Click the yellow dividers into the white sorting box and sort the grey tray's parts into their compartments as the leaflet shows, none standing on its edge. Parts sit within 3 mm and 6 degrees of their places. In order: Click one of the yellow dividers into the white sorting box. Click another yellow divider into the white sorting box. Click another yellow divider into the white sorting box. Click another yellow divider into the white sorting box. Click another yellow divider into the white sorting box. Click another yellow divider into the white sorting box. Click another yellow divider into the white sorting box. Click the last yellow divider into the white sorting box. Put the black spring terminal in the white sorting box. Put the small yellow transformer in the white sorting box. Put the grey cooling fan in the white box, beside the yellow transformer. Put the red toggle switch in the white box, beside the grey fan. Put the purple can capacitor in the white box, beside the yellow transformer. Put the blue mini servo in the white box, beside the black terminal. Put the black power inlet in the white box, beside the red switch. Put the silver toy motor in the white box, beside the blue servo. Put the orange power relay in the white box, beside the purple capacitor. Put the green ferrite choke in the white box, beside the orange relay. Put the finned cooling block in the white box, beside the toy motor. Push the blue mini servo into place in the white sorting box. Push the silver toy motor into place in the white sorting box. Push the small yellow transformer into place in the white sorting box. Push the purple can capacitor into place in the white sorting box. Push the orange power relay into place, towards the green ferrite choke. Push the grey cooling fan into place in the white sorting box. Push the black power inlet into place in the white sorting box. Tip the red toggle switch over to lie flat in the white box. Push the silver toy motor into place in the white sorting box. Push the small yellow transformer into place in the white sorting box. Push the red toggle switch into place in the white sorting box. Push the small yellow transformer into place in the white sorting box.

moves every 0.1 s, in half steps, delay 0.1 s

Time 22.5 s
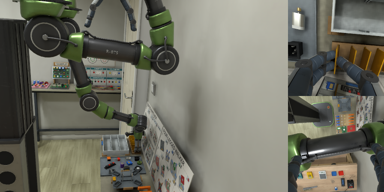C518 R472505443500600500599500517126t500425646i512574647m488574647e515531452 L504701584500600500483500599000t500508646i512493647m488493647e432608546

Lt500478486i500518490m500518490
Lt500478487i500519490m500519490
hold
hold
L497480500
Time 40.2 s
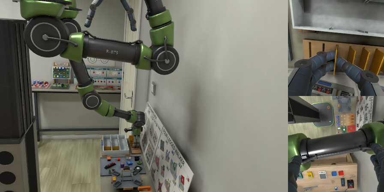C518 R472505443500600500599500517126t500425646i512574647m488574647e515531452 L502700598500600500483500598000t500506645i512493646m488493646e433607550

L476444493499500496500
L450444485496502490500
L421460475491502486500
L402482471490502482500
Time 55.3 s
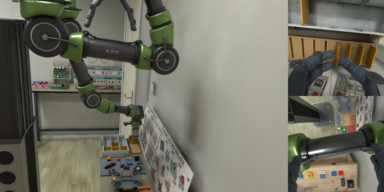C518 R472505443500600500599500517126t500425646i512574647m488574647e515531452 L499697612500600501483499598011t500515645i512487646m488487646e434606555

L499522501
L499510499500500500500
hold
Lt500496500i500503500m500503500
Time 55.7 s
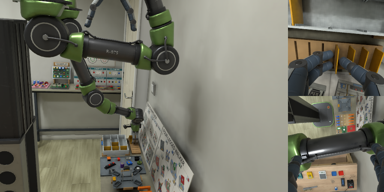C518 R472505443500600500599500517126t500425646i512574647m488574647e515531452 L499701612500600500483500599011t500515645i512487646m488487646e435605556

Li500504500m500504500
Lt500496500i500504500
Lt500496500i500504500m500504500
Lt500496500i500504500m500504500
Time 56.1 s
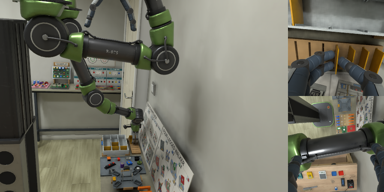C518 R472505443500600500599500517126t500425646i512574647m488574647e515531452 L499701612500600500483500599003t500511645i512490646m488490646e435605556

Lt500496500i500504500m500504500
Lt500499500i500502500m500499500
Lt500491496i500506497m500506497
Lt500483490i500513493m500513493
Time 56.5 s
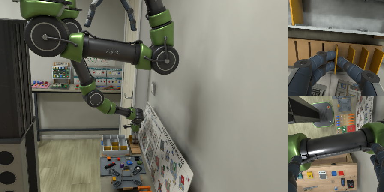C518 R472505443500600500599500517126t500425646i512574647m488574647e515531452 L499701612500600500483500599000t500509646i512492647m488492647e435605556

Lt500477485i500518490m500519490
Lt500478487
Li500518491
Lt500480488
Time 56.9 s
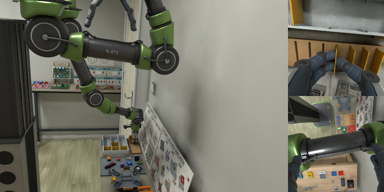C518 R472505443500600500599500517126t500425646i512574647m488574647e515531452 L499701612500600500483500599000t500506644i512493646m488493645e435605556

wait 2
L497478500
L493456499
L473442493499500496500
L449442483496500490500
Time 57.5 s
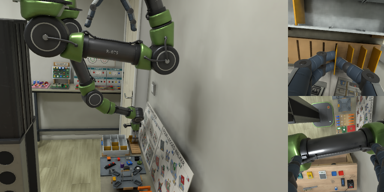C518 R472505443500600500599500517126t500425646i512574647m488574647e515531452 L499697612500600500483500599000t500506644i512493646m488493645e431607554

L419462474493500484500
L404482470491500483500
L411498471491500483500
L432500478494500486500
